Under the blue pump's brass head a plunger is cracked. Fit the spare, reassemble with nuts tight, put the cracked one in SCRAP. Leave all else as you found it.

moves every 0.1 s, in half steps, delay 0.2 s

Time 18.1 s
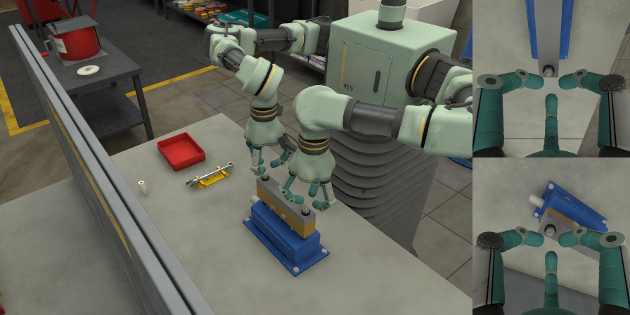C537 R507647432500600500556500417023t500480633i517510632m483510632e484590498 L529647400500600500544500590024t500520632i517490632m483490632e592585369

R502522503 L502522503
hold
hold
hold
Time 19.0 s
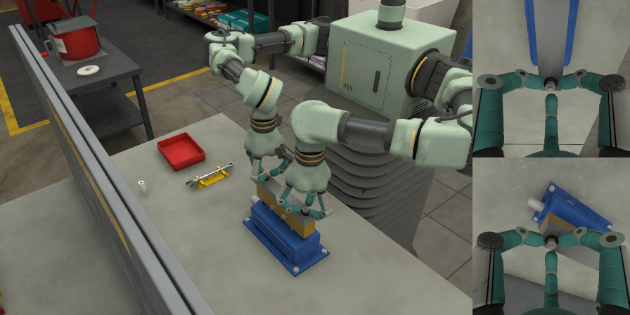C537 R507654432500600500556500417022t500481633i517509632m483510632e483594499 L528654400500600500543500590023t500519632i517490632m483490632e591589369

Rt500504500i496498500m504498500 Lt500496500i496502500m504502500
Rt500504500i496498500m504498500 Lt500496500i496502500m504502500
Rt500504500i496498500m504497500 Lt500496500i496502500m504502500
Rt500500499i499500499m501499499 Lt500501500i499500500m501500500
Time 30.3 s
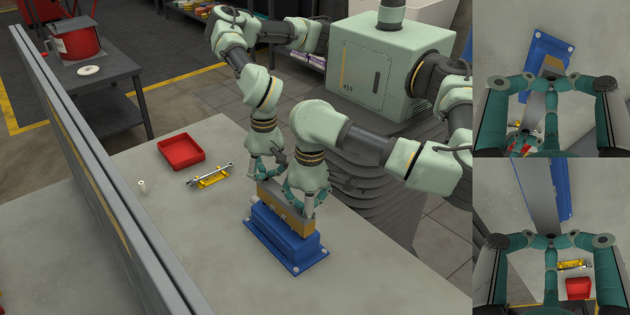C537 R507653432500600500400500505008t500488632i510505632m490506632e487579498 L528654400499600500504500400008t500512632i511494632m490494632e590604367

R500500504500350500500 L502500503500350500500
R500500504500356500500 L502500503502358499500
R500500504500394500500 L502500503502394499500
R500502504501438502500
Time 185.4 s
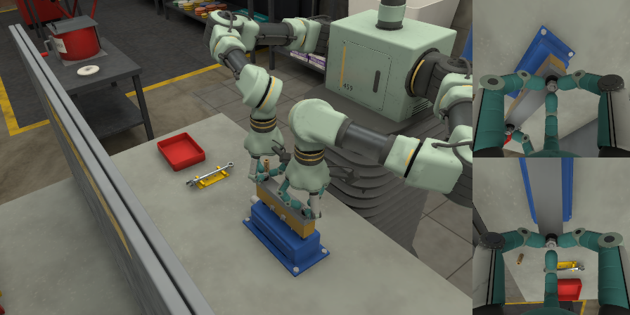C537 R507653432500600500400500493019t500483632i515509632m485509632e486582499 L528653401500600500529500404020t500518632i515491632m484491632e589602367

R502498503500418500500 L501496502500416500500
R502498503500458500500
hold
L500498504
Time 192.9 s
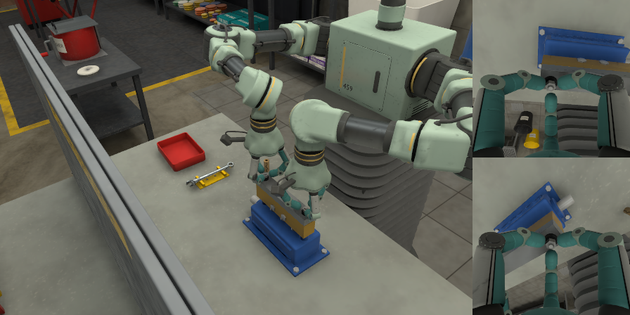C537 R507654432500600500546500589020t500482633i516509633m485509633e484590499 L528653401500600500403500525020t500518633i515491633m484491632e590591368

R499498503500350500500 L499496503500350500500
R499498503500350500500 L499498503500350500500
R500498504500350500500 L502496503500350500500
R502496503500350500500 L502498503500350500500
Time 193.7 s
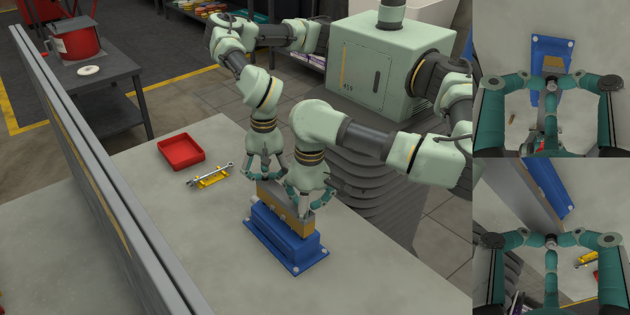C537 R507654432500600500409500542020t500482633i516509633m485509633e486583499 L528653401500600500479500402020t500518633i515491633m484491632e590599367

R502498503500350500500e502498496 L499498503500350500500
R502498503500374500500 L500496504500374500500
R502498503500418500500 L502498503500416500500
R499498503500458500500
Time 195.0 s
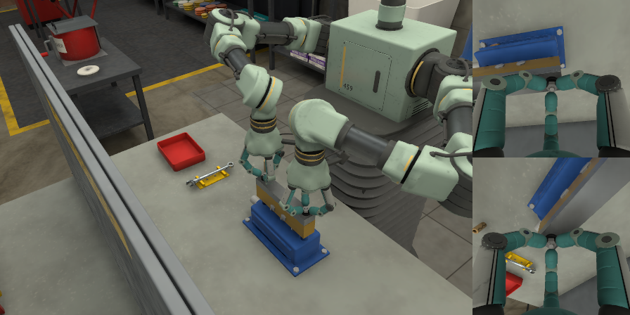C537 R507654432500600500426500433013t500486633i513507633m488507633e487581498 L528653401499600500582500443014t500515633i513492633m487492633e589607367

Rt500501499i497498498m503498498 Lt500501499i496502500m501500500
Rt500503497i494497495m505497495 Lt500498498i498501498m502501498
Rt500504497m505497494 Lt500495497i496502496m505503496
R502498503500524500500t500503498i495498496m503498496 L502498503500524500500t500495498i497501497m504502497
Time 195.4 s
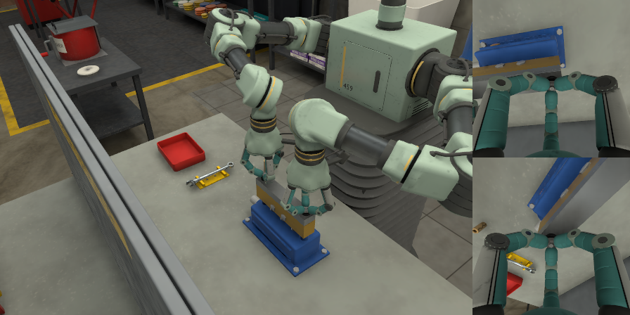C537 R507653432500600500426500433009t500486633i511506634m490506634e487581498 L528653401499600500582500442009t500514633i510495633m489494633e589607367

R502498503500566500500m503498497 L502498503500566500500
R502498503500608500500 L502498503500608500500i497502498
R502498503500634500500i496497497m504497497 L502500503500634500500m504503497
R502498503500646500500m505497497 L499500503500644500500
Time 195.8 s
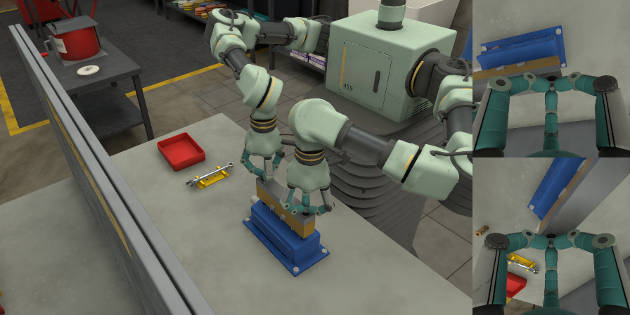C537 R507654432500600500419500441008t500488632i510506632m490506632e487581498 L528653401499600500575500434008t500513632i509495632m489494632e589606367

R502498503498648501500 L499500503500648500500
R502498503498650501500 L499500503500650500500
R502498503498650501500 L500500504500650500500
R502498503500650500500 L500500504498650501500
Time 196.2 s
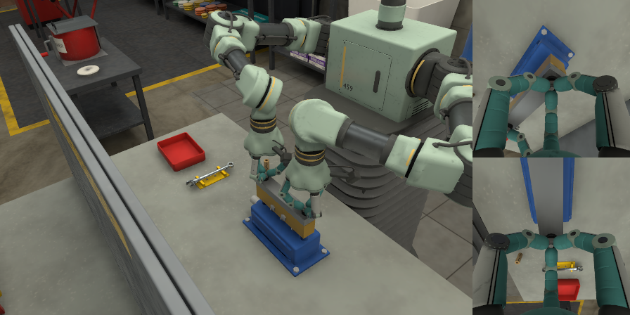C537 R507654432500600500401500511008t500488632i510506632m490506632e486583498 L528653401500600501512501401008t500513632i510495632m490494632e590601367

R501498502500650500500 L500500504498650501500
R501498502500650500500e494530497 L500500504500650500500
R501498502500650500500 L500500504500650500500
R501500502498650501500 L500500504500650500500i495503497m503503498
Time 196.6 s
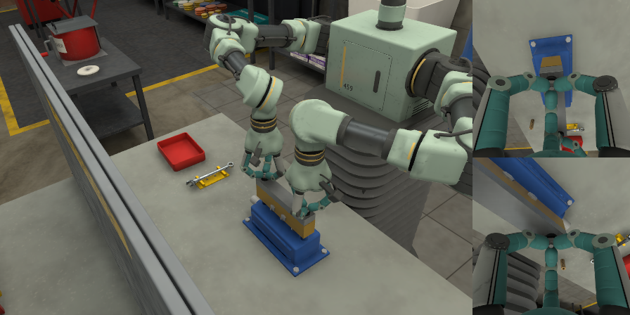C537 R507654432500600500439500579008t500488632i510506632m490506632e485585499 L528653400500600500437500423008t500513632i510495632m490494632e590596368

R499500503498650501500i495496497 L499500505500650500500
R499500503498650501500 L500500504500650500500
R499498503500650500500 L500500504500650500500
R499498503500650500500 L499500505500652500500
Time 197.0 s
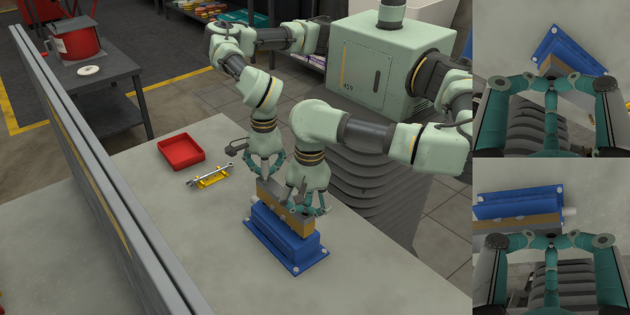C537 R507654432500600500514500599008t500488632i510506632m490506632e484589499 L528653400500600500400500492007t500512632i510495632m490494632e590592368

R499500503500652500500 L500500507500652500500
R499500503500652500500 L501500506500652500500i494504496m504504497
R499500503500650500500 L501500506500650500500
R499500503500650500500 L501500506500650500500
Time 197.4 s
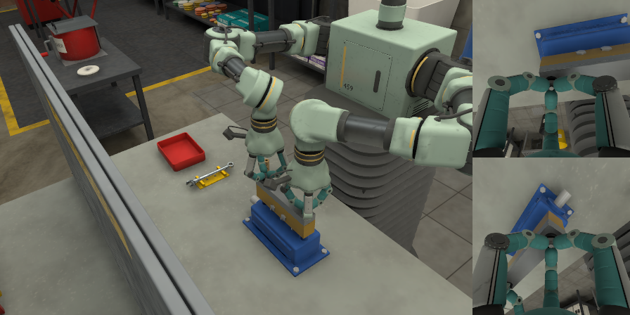C537 R507654432500600500581500558007t500488632i510506632m490506632e483592499 L528653400500600500425500566007t500512632i510494632m490494632e590588369

R499500503500650500500 L501500506500650500500
R500500504498650501500e499542494 L501500506500650500500
R500500504498650501500 L501500506500650500500
R500500504500650500500 L501500506500650500500
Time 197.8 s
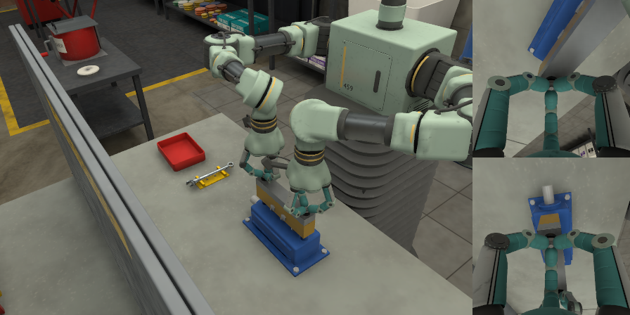C537 R507654432500600500598500482007t500488632i510506632m490506632e483597498 L528653400500600500496500600007t500512632i510494632m490494632e590585370

R500498504499650498500 L501500506500652500500
R500500504499626498500 L501500506500628500500
R500498504500584500500 L501500506500584500500
hold
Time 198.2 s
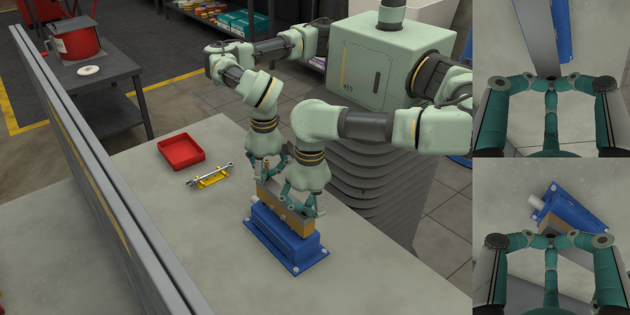C537 R507654432500600500555500416007t500488632i510506632m490506632e483603498 L528653400500600500569500572007t500512632i510494632m490494632e590582371

hold
hold
hold
hold
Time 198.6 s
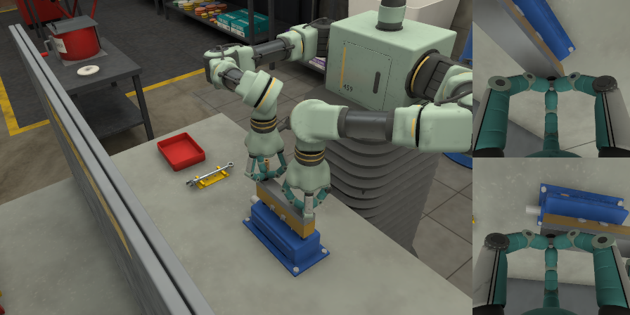C537 R507654432500600500522500402007t500488632i510506632m490506632e483605497 L528653400499600500590500543007t500512632i510494632m490494632e591581371

Rt500501499i498498498m502499498 Lt500498500i497502498m502502499
Rt500499500i499500500m501500500 Lt500500499i499500500m501500500
Rt500498500i501501500m499501500 Lt500502500i501499500m499499500
Rt500497500i503501500m497501500 Lt500503500i503499500m497499500
Rt500496500i504502500m496502500 Lt500505500i505498500m496498500
Ri504502500m496502500 Lt500504500m496498500
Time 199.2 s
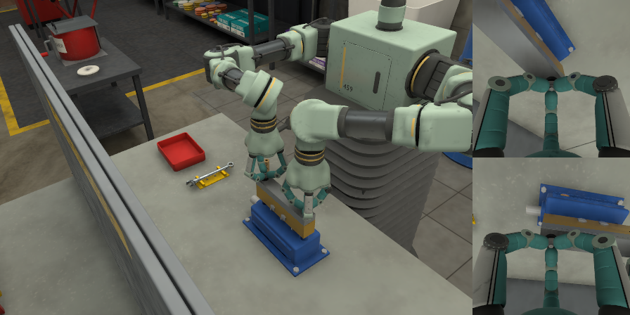C537 R507654432500600500521500402009t500486632i510506632m490506632e483605497 L528653400500600500591500542009t500513632i510494632m489493632e591581371

Ri503502500m497502500 Li503498500m497498500
Li502499500
R501498502500476500500t500499501 L501496502500476500500
R501498502500434500500 L501496502500434500500i501499500
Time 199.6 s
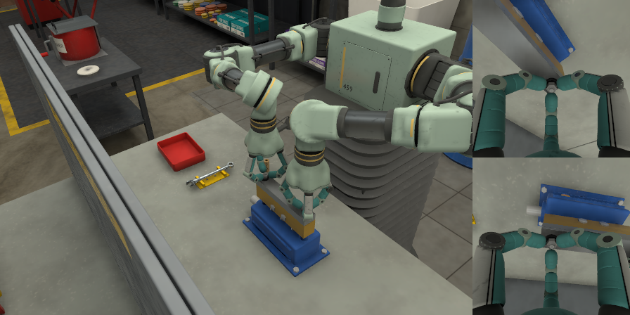C537 R507654432500600500521500402017t500483632i515508632m486508632e483605497 L528654401500600500591500542018t500517632i514492632m485491632e590582371

R502498503500392500500 L501498502500392500500
R500498504500366500500 L502498503499366498500
R500498504500356500500 L502498503499356498500
R499496503500352500500 L499496503500352500500
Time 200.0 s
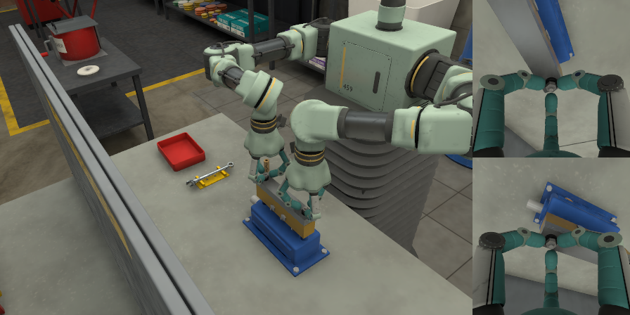C537 R507654432500600500554500416019t500482633i515509632m485509632e483603497 L528654401500600500570500571019t500518632i515491632m484491632e591582371

R501496502499352498500 L499496503500350500500
R502496503499350498500 L501498502500350500500
R502498503500350500500 L502496503500350500500
R500498504500350500500 L502498503500350500500
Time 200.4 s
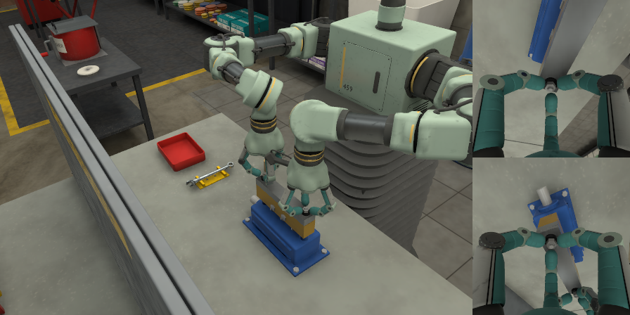C537 R507654432500600500598500479019t500482633i515509632m485509632e483597498 L528654401500600500499500600020t500518632i515491632m484491632e590585370

R500498504500350500500 L500498504500350500500
R501498502500350500500e503482501 L500498504499350498500
R501496502498350501500 L502498503499350498500
R501496502498350501500 L501496502499350498500
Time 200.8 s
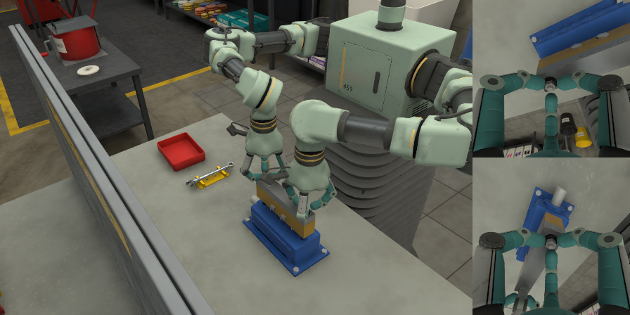C537 R507654432500600500583500556019t500482633i515509632m485509632e483592499 L528654401500600500427500569020t500518632i515491632m484491632e590588369

R500498504500350500500 L501498502500350500500
R500498504500350500500 L501496502500350500500
R502498503500350500500 L502498503500350500500
R501498502500350500500 L502498503499350498500
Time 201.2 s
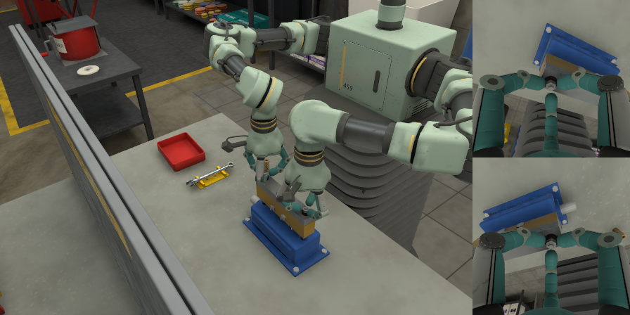C537 R507654432500600500517500599019t500482633i515509632m485509632e484589499 L528654401500600500400500495020t500518632i515491632m484491632e590592368

R502498503500350500500 L500498504499350498500
R499496503500350500500 L499496503500350500500
R500496504500350500500 L499496503500350500500
R500496504500350500500 L501496502500350500500
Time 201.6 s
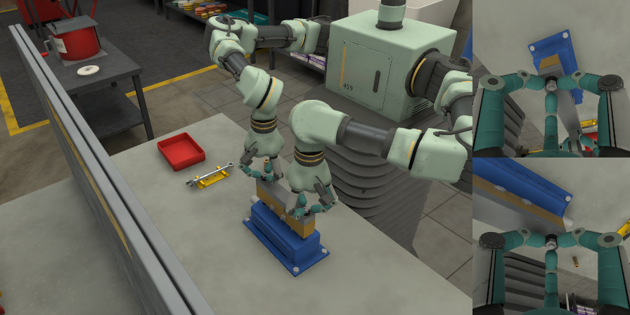C537 R507654432500600500441500581019t500482633i515509632m485509632e485585499 L528654401500600500434501425020t500518632i515491632m484491632e590596368

R501496502500350500500 L502498503499350498500
R502498503500350500500 L502498503499350498500
R501498502500350500500 L500498504499350498500
R502498503500350500500 L499498503500350500500
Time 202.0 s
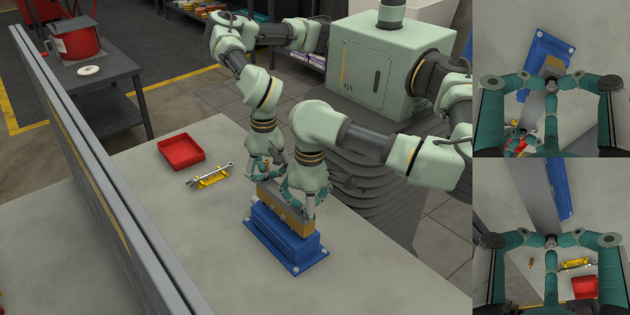C537 R507654432500600500401500513019t500482633i515509632m485509632e486582499 L528654401500600501509501400020t500518632i515491632m484491632e590600367

R501498502500374500500 L499496503500374500500
R499498503500416500500 L501498502500416500500
hold
hold
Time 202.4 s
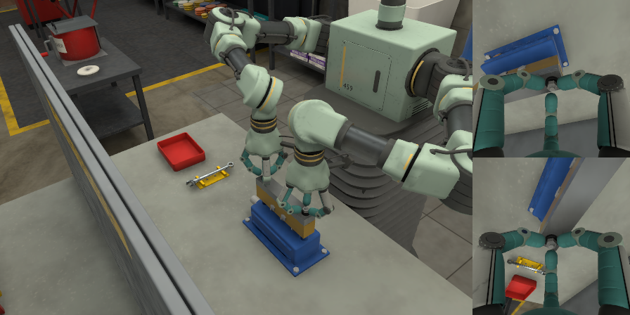C537 R507654432500600500419500442019t500482633i515509632m485509632e487580498 L528654401500600500575500433020t500518632i515491632m484491632e589605367

hold
hold
R502498503
Rt500505500i496498500m504498500 Lt500495500i496503500m504502500
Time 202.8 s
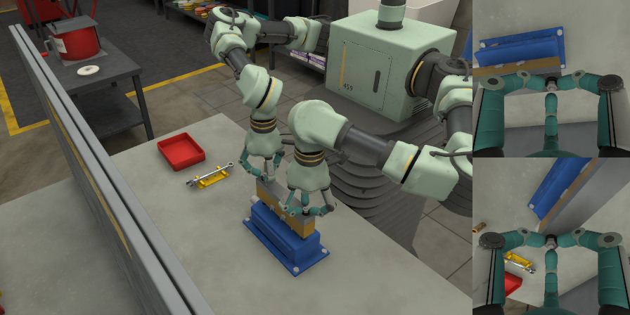C537 R507654432500600500426500433019t500482633i515509632m485509632e487580498 L528654401500600500582500443020t500518632i515491632m484491632e589606367

hold
Rt500505500i496498500m504498500
Rt500505500i496497500m504498500 Lt500496500i496502500m504502500
Rt500499500i496497500m504497500 Lt500501500i496502500m504502500
Rt500500499i499499499m501499499 Li496502500m504502500
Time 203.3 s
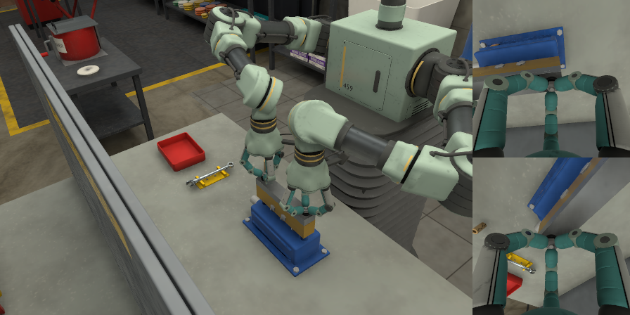C537 R507654432500600500426500433010t500487633i512507633m489507632e487580498 L528654401500600500582500443011t500513632i512493632m488493632e589606367

Rt500506495i491495493m509495493 Lt500497498i496502497m503502497
Rt500509495i490495492m510495492 Lm504503497
R502498503500524500500t500505497i494497495m505497496e496514500 L502498503500524500500i496502496
R502498503500564500500t500504498i494497496 L502498503500566500500
R501498502500604500500i494496495m506496495 L502498503500606500500i497502498
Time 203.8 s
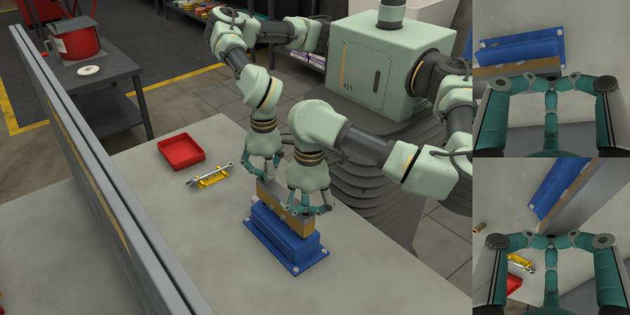C537 R507654432500600500426500433007t500488632i510506632m490506632e487580498 L528654401500600500582500442008t500513632i510495632m490494632e589606367

R499498503500630500500t500505497i493495495m507496495 L502498503500632500500
R500498504500640500500i492495494m508495494 L502498503498642501500
R500498504500644500500 L500498504498646501500
R500498504500644500500t500506496i491494493m509494493 L500500504500648500500
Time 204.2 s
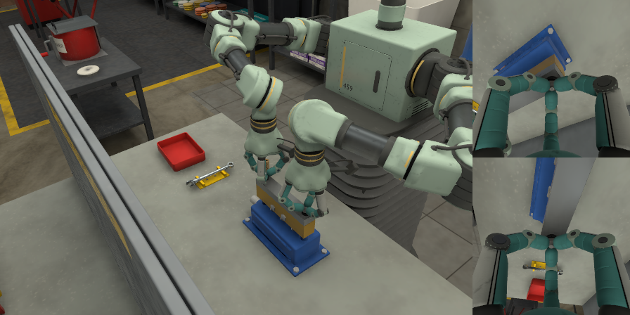C537 R507654432500600500402500479007t500488632i510506632m490506632e486582498 L528653401500600500541500409008t500513632i509495632m490494632e589603367

R502498503498644501500t500507495i490494492 L500500504500648500500
R502498503498644501500m510494492 L500500504500648500500
R501498502500644500500t500508495i489493491m511493491 L500498504500648500500
R499498503500646500500 L500500504500650500500
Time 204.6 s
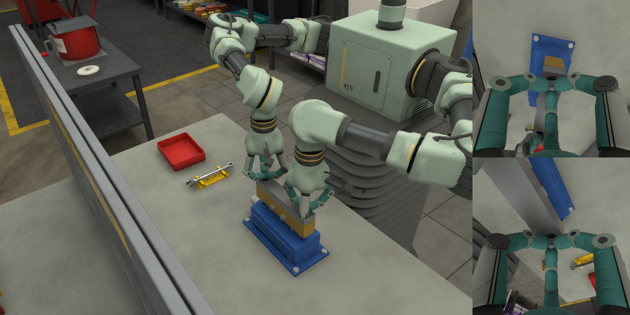C537 R507654432500600500415500553007t500488632i510506632m490506632e486584499 L528654400500600500464500407008t500513632i510495632m490494632e590598367

R499498503500646500500t500509494i487492489m512492490 L500500504500650500500
R500498504500646500500e493528500 L500500504500650500500t500496498i495502498m503501498
R500498504498644501500t500510493i486492488m513492488 L500500504500648500500t500495497i495502497m504502497
R500498504500644500500 L499500505500648500500i494503497m505502497
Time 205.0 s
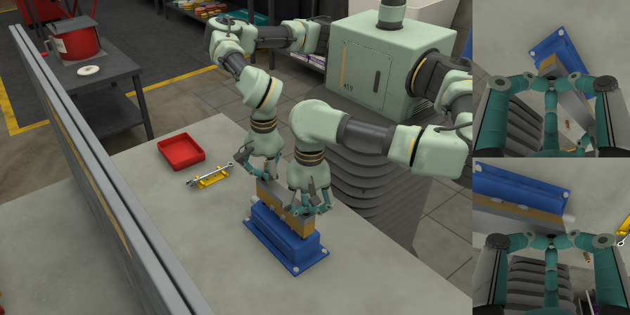C537 R507654432500600500477500597007t500488632i510506632m490506632e485586499 L528654400500600500408500461008t500513632i510495632m490494632e590594368

R500498504500644500500t500511493i485491487m515491488 L500500504500648500500t500495497i493503496m505503496
R500498504500646500500t500511492i485491486m515491487 L500500504501648502500t500494496i492504495m506504495
R500498504500646500500t500512492i484490486m516490486 L500500504500648500500
R502498503500646500500t500512491i483490485m517490485 L501500506500648500500t500493496i491505494m508505495
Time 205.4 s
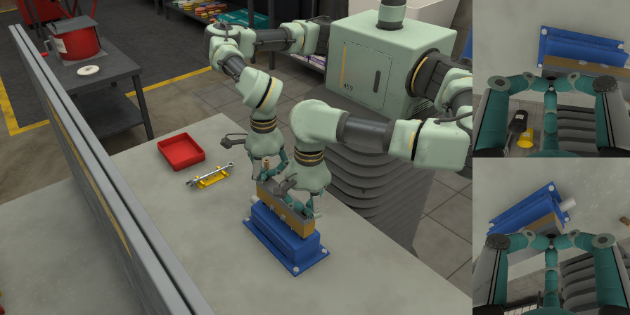C537 R507654432500600500552500586007t500488632i510506632m490506632e484590499 L528654400500600500407501538007t500512632i510494632m490494632e590590369

R502498503500644500500 L501500506500650500500
R500498504500644500500t500513491i482489484m518490484 L501500506500650500500t500492495i489506493m509505493
R502498503500644500500t500514490i482489483m518489483e496538498 L501500506500650500500
R500498504500644500500i481489482 L501500506500648500500t500492494i488507491m510507492
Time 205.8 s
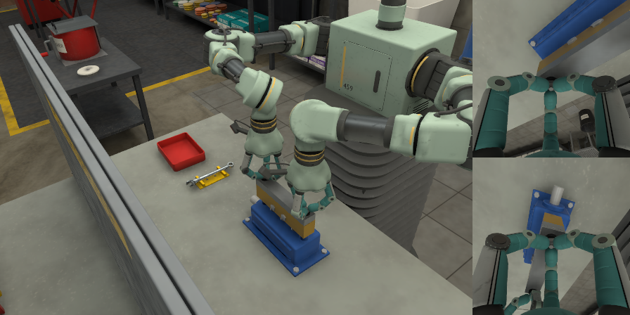C537 R507654432500600500597500525007t500488632i510506632m490506632e483593499 L528654400500600500462500593007t500511632i510494632m490493632e590586369

R502498503500646500500t500514489i481488481m519489481 L500500504500648500500m511507491
R502498503500646500500 L500500504500648500500t500491493i487508490m512508490
R502498503500644500500t500515488i480488479m520488480 L500500504500648500500
R502498503500644500500 L500500504500648500500t500490492i486508488m513508489
